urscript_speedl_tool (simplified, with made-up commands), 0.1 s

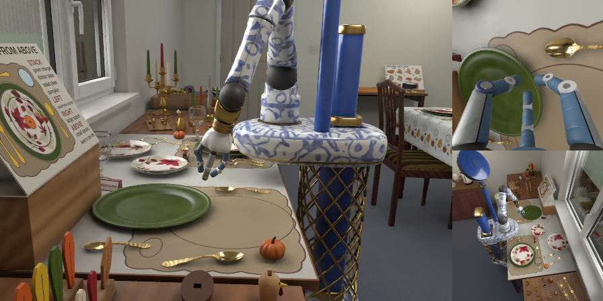R -51 373 1163, -28 94 20, 77 35 -54, 27, tips 0 -21 146, 19 11 147, -18 11 147. Base. Camera 457, 0 25 97, 100 -2 0

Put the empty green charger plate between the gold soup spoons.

speedl(in_tool([-0.065, 0.099, -0.017, 0.24, -0.25, -0.62]), a=5)
rq_move(207)
set_thumb([0.000, 0.000, 0.000])
set_index([0.000, 0.000, 0.000])
set_middle([0.000, 0.000, 0.000])
set_base([0.000, 0.000, 0.00])
